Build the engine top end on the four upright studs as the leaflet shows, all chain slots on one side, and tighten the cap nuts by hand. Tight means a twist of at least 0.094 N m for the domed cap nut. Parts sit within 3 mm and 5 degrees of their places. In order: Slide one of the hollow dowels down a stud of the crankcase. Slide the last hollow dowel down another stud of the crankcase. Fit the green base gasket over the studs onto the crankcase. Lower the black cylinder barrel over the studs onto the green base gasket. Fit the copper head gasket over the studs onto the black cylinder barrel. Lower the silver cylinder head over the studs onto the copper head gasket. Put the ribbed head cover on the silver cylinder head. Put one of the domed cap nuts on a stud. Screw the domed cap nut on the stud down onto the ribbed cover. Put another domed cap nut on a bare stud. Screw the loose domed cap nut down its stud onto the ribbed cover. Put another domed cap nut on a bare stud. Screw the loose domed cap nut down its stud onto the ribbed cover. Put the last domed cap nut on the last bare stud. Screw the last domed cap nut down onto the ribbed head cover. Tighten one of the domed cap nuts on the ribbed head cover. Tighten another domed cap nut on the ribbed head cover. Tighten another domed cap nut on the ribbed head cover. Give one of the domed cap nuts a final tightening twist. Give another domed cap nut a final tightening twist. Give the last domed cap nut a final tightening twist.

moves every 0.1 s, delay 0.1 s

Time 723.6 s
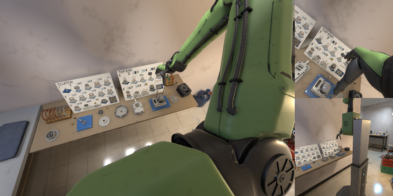C558 R521625370500600500462500592096t515488623i521606624m504606625r487607622e556511327 E478558

hold
E490499
E466497
E432494
E401492
E383490
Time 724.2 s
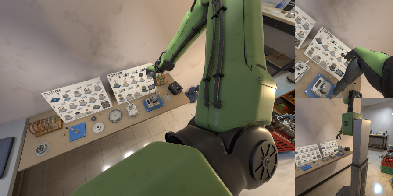C557 R489626371500600500442500582096t515488623i521606624m504606625r487607622e533512337 E465557

E383490
E402491
E435494
hold
hold
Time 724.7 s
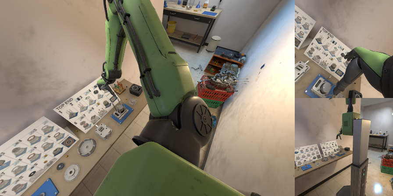C554 R428626351500600500411500546096t515488623i521606624m504606625r487607622e482513341 E438554

hold
hold
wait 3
E509501
E529501
E557502
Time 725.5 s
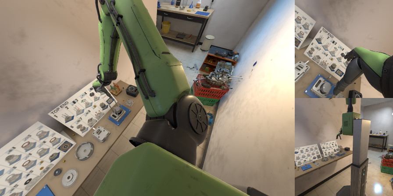C554 R428626351500600500411500547096t515488623i521606624m504606625r487607622e482513341 E438554

E587502
E615503
E638504
E656505
E666505
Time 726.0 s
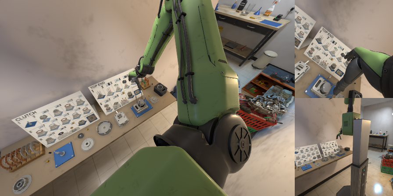C555 R499626371500600500448500585096t515488623i521606624m504606625r487607622e540512334 E469555

E670505
E665505
E654504
E636504
E612503
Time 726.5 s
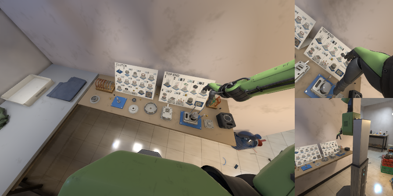C556 R605626321500600500532500595096t515488623i521606624m504606625r487607622e604512266 E519557

E583502
E551501
hold
hold
hold
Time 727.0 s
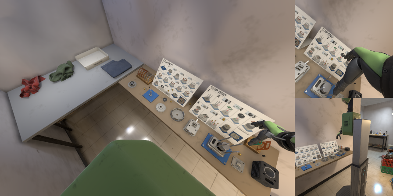C557 R630625277500600500563500577096t515488623i521606624m504606625r487607622e609512227 E540557

hold
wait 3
B500500503
B500500508
B500500515
B500500523
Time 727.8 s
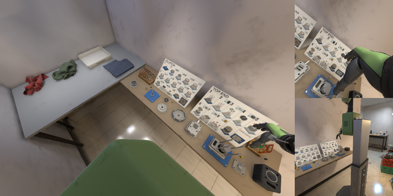C557 R630625277500600500564500577096t515488623i521606624m504606625r487607622e609512227 E540557

B500500530
B500500536
B500500541
B500500548
R499499500 B500500554
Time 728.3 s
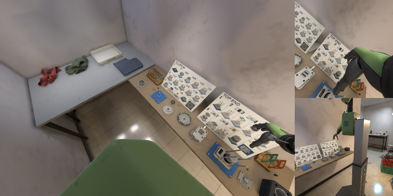C557 R630625277500600500564500577096t515488623i521606624m504606625r487607622e609512228 E540557

B500500559
B500500563
R500500501 B500500568
B500500572
B500500576
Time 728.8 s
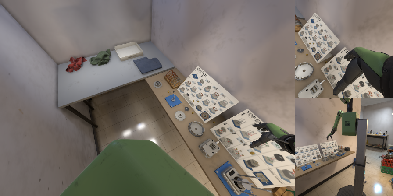C557 R630625277500600500564500577096t515488623i521606624m504606625r487607622e609512229 E540557

B500500579
B500500582
B500500584
R499499500 B500500586
B500500586
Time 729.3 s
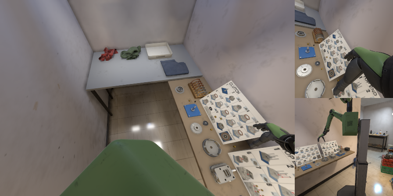C557 R630625277500600500564500577096t515488623i521606624m504606625r487607622e608512230 E540557

B500500586
B500500586
B500500586
B500500584
B500500582
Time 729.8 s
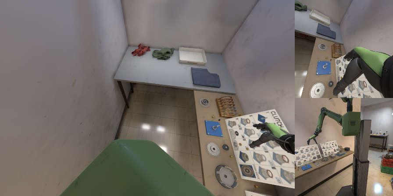C557 R630625277500600500564500577096t515488623i521606624m504606625r487607622e608511230 E540557

B500500580
B500500577
B500500573
B500500569
B500500565
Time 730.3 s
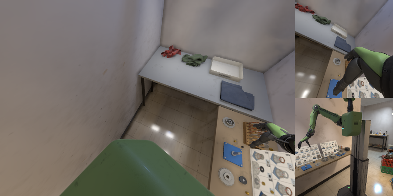C557 R630625277500600500564500577096t515488623i521606624m504606625r487607622e609511229 E540557

B500500560
B500500554
B500500548
R500500499 B500500542
B500500536
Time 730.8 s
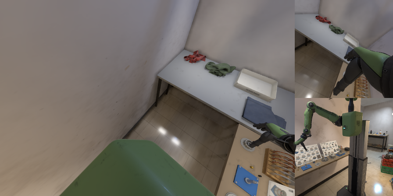C557 R630625277500600500564500577096t515488623i521606624m504606625r487607622e609512228 E540557

B500500530
B500500523
B500500516
R500500500 B500500509
hold
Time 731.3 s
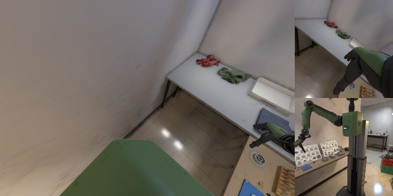C557 R630625277500600500564500577096t515488623i521606624m504606625r487607622e609512226 E540557

hold
hold
hold
Ri498500500m500487500r500495501
Ri496500500m500461491r500472499
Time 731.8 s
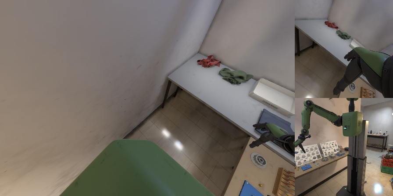C557 R630625277500600500564500577096t515488623i521606624m504606625r487607622e609512226 E540557

Ri495500500m501444468r501440477
Rm502454454r502442452
Ri498500500m502478460r505468452
Rr502493468
hold
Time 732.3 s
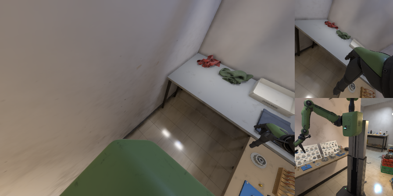C557 R630625277500600500564500577072t515488623i516605624m506544578r490540574e609512226 E540557

Rr500500495
R508496500502502499500t500506501i500494501
R527485497506506495500t500512501i500489501
R544475493510509493500t500513501i500488501
R550472488512511492500t500513500i500487500
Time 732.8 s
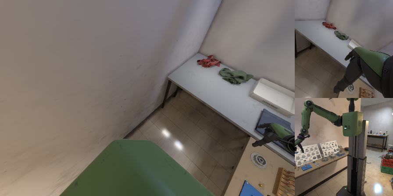C557 R638621276504600506568492573059t515497624i516596625m506544574r490540567e611512217 E540557

R550472484512512492500t500512500i500487500
R549473481511513492500t500513500i500487500
R547475477511513492500t500513500i500487500
R545477473510513492500t500511500i500488500
R544478468510514492500t500509500i500490500
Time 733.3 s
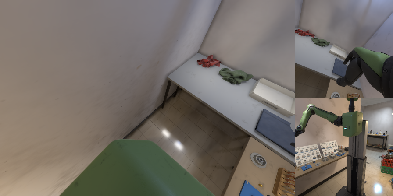C557 R664607267522595524580469552029t515516624i516576625m506544574r490540567e612517195 E540557

R542481463510515493500t500508500i500496500
R540485459510515494500t500502500i500497500
R537488456510516494500t500503500i499499500
R534492454509516495500t500506499i500492499m500500499r500500499
R531498451509517496500t500501500i500499500m499500500
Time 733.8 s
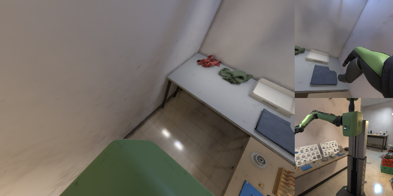C557 R687598246540586532585452521018t515524624i515569625m506544574r490540567e610530175 E540557

R528504448509517497500t499500500i500501500
R523510447509518498500t500498500m500500501
R519517447509518499500
R514524449508517500500
R509531452508517501500
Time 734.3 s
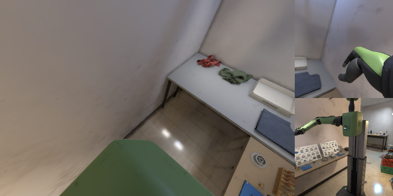C557 R701603218553579531585449486016t515525624i515568625m506544575r490540566e604551160 E540557

R504538457508517503500
R500543461508517504500
R496547467507516506500
R492550474507514507500
R488553481507513508500
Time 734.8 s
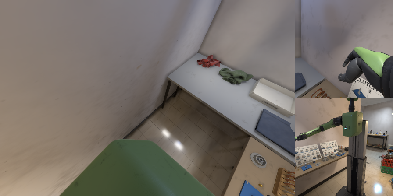C557 R701626197555579526579460454016t515525624i515568625m506544575r490540566e596577158 E540557

R484554487506512508500
R481555494506511509500
R479554500505510509500
R477553506505508510500
R476552511505507510500
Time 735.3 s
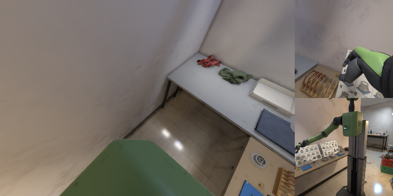C557 R692655193547585525573479435016t515525624i515568625m506544575r490540566e588598165 E540557

R474550515505506510500
R477541516505505508500
R487523509
R496507503
hold
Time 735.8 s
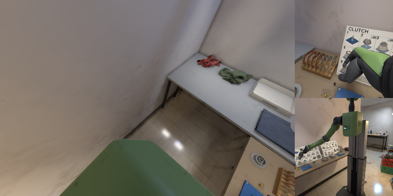C557 R682675198538588528569493428016t515525624i515568625m506544575r490540566e584607172 E540557

R500500500500500500500
R500501501
R500506501e500507501
R499514500e500515500
R499522500e500521501
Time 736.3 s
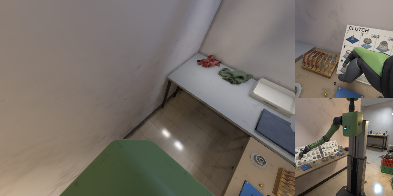C557 R682675199538588528569493428016t515525624i515568625m506544575r490540566e584608173 E540557

R500526500e500524503
R500527501e500525504
R500525501e500524503
R500523500e500523501
R500522500e500522500
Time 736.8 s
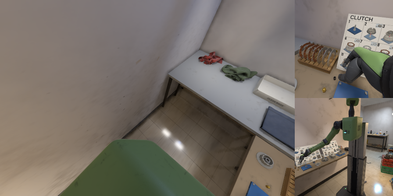C557 R681676199537589528569494428016t515525624i515568625m506544575r490540566e584609173 E540557

R500520500e500522499
R500515500e500518497
hold
hold
R499499500
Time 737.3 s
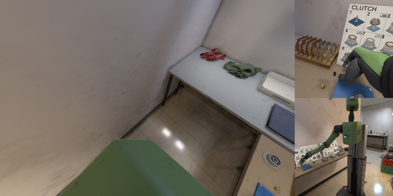C557 R681675199538588528569493428016t515525624i515568625m506544575r490540566e584607172 E540557

hold
hold
hold
E488500
E466499
E435498
